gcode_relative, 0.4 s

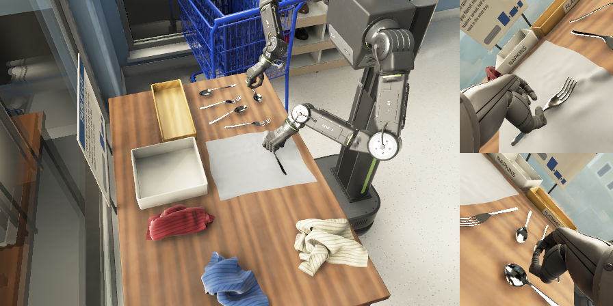R 391 -179 877, 0 0 -100, 100 7 0, 0, tips 14 33 90, 16 42 91, 6 37 54, -8 36 48, -19 35 43. L 414 152 833, 0 0 -100, -100 3 0, 7, tips 15 -25 90, 15 -54 92, 5 -37 62, -8 -33 56, -18 -33 50. Base. Camera 791 1087 1906, -14 -66 -74, -97 25 -3

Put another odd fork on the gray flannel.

T1 G91 G1 X0.0 Y0.0 Z0.0 A0.0 B0.0 C0.0 S0.2
T2 G91 G1 X6.3 Y-29.5 Z2.9 A0.3 B0.1 C-15.7 S7.4
